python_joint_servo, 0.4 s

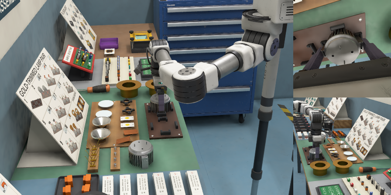R joints -41 84 95 131 97 89 93, 564 -153 46, -1 -1 -100, -6 -100 1, 98. Torso joints 593. Base. Camera 766 1242 741, -10 -90 -43, -99 12 -2
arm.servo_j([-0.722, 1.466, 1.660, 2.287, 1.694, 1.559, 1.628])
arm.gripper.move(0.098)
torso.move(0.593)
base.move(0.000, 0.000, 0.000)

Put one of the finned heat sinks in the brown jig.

arm.servo_j([-0.722, 1.466, 1.661, 2.287, 1.696, 1.558, 1.629])
arm.gripper.move(0.110)
